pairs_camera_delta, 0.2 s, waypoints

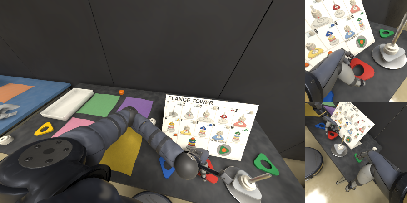R 561 311 197, -17 76 62, -25 -64 72, 96, tips 16 -12 123, 24 106 124, 7 106 125, -10 41 66, -22 39 59. L 245 301 467, 38 81 44, -50 58 -64, 58, tips 16 2 124, 14 -96 125, 7 -45 63, -10 -43 55, -22 -42 50. Base. Head 30 42. Camera 586, 0 -74 -67

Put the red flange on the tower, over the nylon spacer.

R: position x=+0 y=+0 z=+0 thumb thumb_x=+0 thumb_y=+0 thumb_z=+0 index index_x=+0 index_y=+0 index_z=+0 middle middle_x=+0 middle_y=+0 middle_z=-1 ring ring_x=+0 ring_y=+0 ring_z=+0 little little_x=+0 little_y=+0 little_z=+0 | L: position x=+0 y=-1 z=-1 grip=-15 thumb thumb_x=+2 thumb_y=-34 thumb_z=-2 index index_x=+3 index_y=+33 index_z=+0 middle middle_x=+0 middle_y=+0 middle_z=+0 ring ring_x=+0 ring_y=+0 ring_z=+0 little little_x=+0 little_y=+0 little_z=+0 | base forward=+0 left=+0 turn_left=+0.0
